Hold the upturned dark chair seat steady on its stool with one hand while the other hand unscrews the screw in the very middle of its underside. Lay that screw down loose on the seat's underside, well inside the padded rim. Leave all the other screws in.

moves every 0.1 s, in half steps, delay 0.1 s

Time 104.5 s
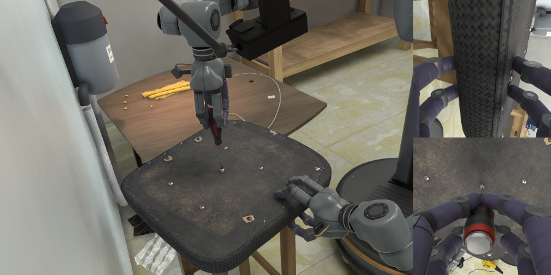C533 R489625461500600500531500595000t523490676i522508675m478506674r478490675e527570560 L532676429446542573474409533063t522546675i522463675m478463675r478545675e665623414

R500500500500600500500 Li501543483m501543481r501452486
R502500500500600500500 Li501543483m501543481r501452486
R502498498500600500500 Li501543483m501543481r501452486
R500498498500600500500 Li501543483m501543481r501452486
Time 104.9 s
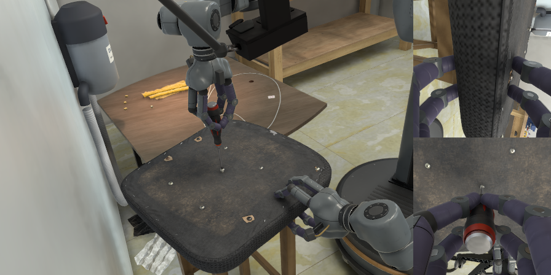C533 R489625462500600500588500548000t523490676i522508675m478506674r478490675e527571560 L532676429446542573474409533063t522546675i522463675m478463675r478545675e665623414

R500500500500600498500 Li501543483m501543481r501452486
R500500500500600498500e500496502 Li501543483m501543481r501452486
R500500500500598500500 Li501543483m501543481r501452486
R500498500500598500500 Li501543483m501543481r501452486
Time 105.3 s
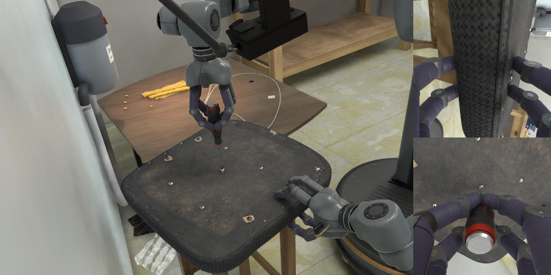C533 R489625461500600500596500474000t523490676i522508675m478506674r478490675e527571559 L532676429446542573474409533063t522546675i522463675m478463675r478545675e665623414

R500498500500600500500 Li501543483m501543481r501452486
R500500500500600500500 Li501543483m501543481r501452486
R500500500500600500500 Li501543483m501543481r501452486
R500500500500600500500 Li501543483m501543481r501452486
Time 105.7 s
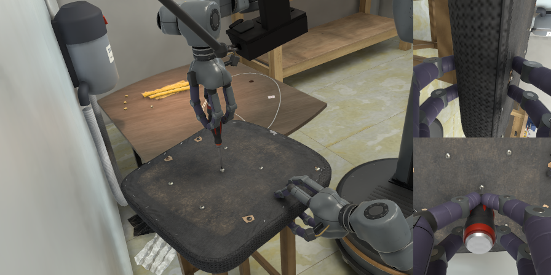C533 R489625462500600500552500415000t523490676i522508675m478506674r478490675e527572559 L532676429446542573474409533063t522546675i522463675m478463675r478545675e665623414

R500500500500600500500 Li501543483m501543481r501452486
R500502500500574500500 Li501543483m501543481r501452486
R500502500500498500500t498511494i501484492m501487493r501517492 Li501543483m501543481r501452486
R500504500500430500500 Li501543483m501544481r501452486
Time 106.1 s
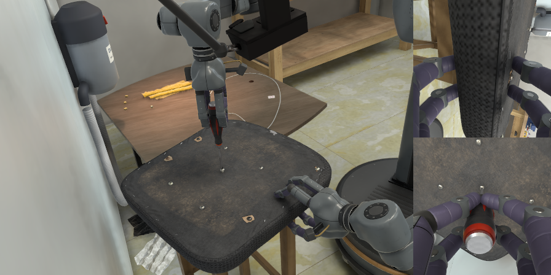C533 R489625461500600500486500401000t523490676i522508675m478506674r478490675e528573559 L532676429446542573474409533063t522545675i522463675m478463675r478545675e665623414

R500504500500404500500 Li501543483m501544481r501452486
R500502502500400500500 Li501543483m501543481r501452486
R500502502500398500500 Li501543483m501543481r501452486
R500502500500400500500 Li501543483m501543481r501452486
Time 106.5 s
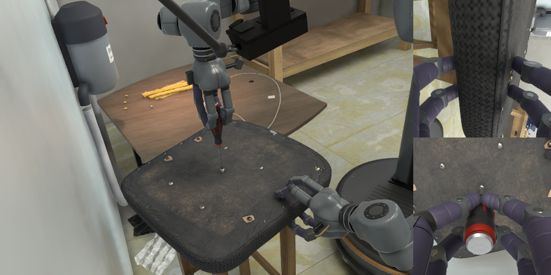C533 R489625462500600500547500412000t523490675i522508674m478507674r478490674e528572559 L532676429446542573474409533063t522546675i522463675m478463675r478545675e665623414

R500502500500400500500 Li501543483m501544481r501452486
R500502500500400500500 Li501543483m501544481r501452486
R500502500500400500500 Li501543483m501543481r501452486
R498502500500400500500 Li501543483m501543481r501452486
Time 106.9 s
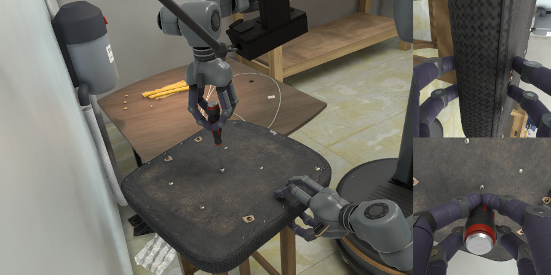C533 R489625462500600500595500468000t523490675i522508674m478507674r478490674e528571560 L532676429446542573474409533063t522546675i522463675m478463675r478545675e665623414

R498502500500400500500 Li501543483m501544481r502452486
R500502500500400500500 Li501543483m501544481r502452486
R500502500500400500500 Li501543483m501544481r502452486
R500502500500402500500 Li501543483m501544481r502452486
